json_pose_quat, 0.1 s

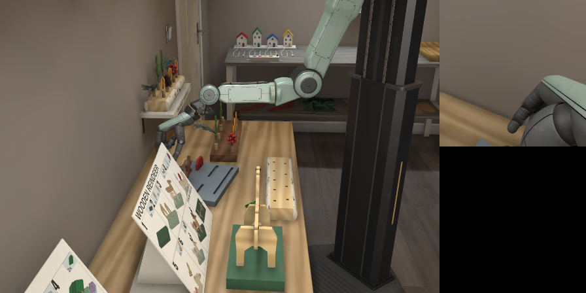R 661 -258 137, 27 23 -93, 77 -63 7, 11, tips 20 35 149, 21 77 150, 8 53 90, -13 49 80. Base. Camera 1293 1110 834, -48 -78 -41, -85 53 -2
{"arm": {"position": [0.661, -0.258, 0.137], "rotation": [0.044, -0.886, -0.428, -0.175], "gripper": 0.011, "thumb": [0.020, 0.035, 0.149], "index": [0.021, 0.077, 0.150], "middle": [0.008, 0.053, 0.090], "ring": [-0.013, 0.049, 0.080]}, "base": [0.000, 0.000, 0.000]}

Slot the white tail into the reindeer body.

{"arm": {"position": [0.666, -0.267, 0.111], "rotation": [0.050, -0.916, -0.362, -0.168], "gripper": 0.012, "thumb": [0.020, 0.034, 0.148], "index": [0.020, 0.077, 0.150]}}
